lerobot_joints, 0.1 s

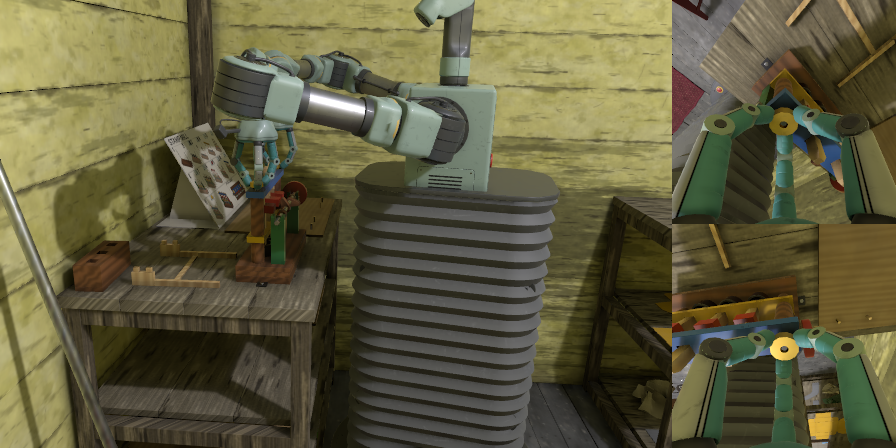R joints 107 24 -94 101 -110 109 -21, 471 -75 989, 0 0 -100, -46 -89 0, 23, tips 0 -19 146, 17 9 146, -17 10 146. L joints 105 38 -91 115 -113 114 37, 429 156 990, 0 1 -100, 100 -5 0, 23, tips 0 19 146, 17 -10 146, -17 -9 146. Torso joints 301. Base. Camera -33 1277 1253, 23 -93 -29, -97 -25 3
{"right_j1.pos": 106.7, "right_j2.pos": 24.1, "right_j3.pos": -94.5, "right_j4.pos": 101.4, "right_j5.pos": -110.1, "right_j6.pos": 108.8, "right_j7.pos": -20.7, "right_grip.pos": 16, "right_thumb_x.pos": 0.0, "right_thumb_y.pos": -19.2, "right_thumb_z.pos": 146.1, "right_index_x.pos": 17.1, "right_index_y.pos": 9.4, "right_index_z.pos": 146.2, "right_middle_x.pos": -17.4, "right_middle_y.pos": 9.7, "right_middle_z.pos": 145.9, "left_j1.pos": 105.4, "left_j2.pos": 38.1, "left_j3.pos": -90.5, "left_j4.pos": 115.3, "left_j5.pos": -113.2, "left_j6.pos": 114.2, "left_j7.pos": 37.2, "left_grip.pos": 16, "left_thumb_x.pos": 0.0, "left_thumb_y.pos": 19.1, "left_thumb_z.pos": 146.1, "left_index_x.pos": 16.6, "left_index_y.pos": -9.9, "left_index_z.pos": 146.1, "left_middle_x.pos": -17.3, "left_middle_y.pos": -8.7, "left_middle_z.pos": 145.9, "t1.pos": 301.2, "forward.pos": 0.0, "left.pos": 0.0, "turn_left.pos": 0.0}

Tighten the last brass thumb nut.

{"right_j1.pos": 104.0, "right_j2.pos": 24.2, "right_j3.pos": -90.7, "right_j4.pos": 101.2, "right_j5.pos": -114.1, "right_j6.pos": 113.4, "right_j7.pos": 12.0, "right_grip.pos": 6, "right_thumb_x.pos": 0.0, "right_thumb_y.pos": -7.2, "right_thumb_z.pos": 140.6, "right_index_x.pos": 1.1, "right_index_y.pos": 0.9, "right_index_z.pos": 137.2, "right_middle_x.pos": -2.3, "right_middle_y.pos": 0.8, "right_middle_z.pos": 137.9, "left_j1.pos": 108.1, "left_j2.pos": 38.4, "left_j3.pos": -94.0, "left_j4.pos": 115.7, "left_j5.pos": -110.4, "left_j6.pos": 110.4, "left_j7.pos": 4.8, "left_grip.pos": 6, "left_thumb_x.pos": 0.0, "left_thumb_y.pos": 5.1, "left_thumb_z.pos": 139.8, "left_index_x.pos": -0.6, "left_index_y.pos": 1.5, "left_index_z.pos": 136.2, "left_middle_x.pos": 2.2, "left_middle_y.pos": -0.8, "left_middle_z.pos": 136.1, "t1.pos": 300.7, "forward.pos": 0.0, "left.pos": 0.0, "turn_left.pos": 0.0}
